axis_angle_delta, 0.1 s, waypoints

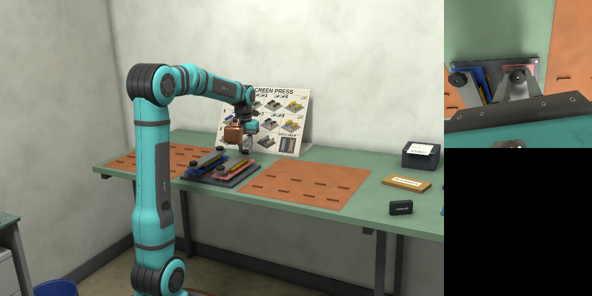R 637 -189 76, 0 0 -100, -17 -99 0, 31. Base. Camera -1101 -532 683, 92 23 -32, 22 -97 -7

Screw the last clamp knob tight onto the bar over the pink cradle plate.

position: 0.0 0.0 0.1; rotation: 0.02 0.03 1.00 2.0; gripper: 4.1
base: 0.0 -0.1 0.0
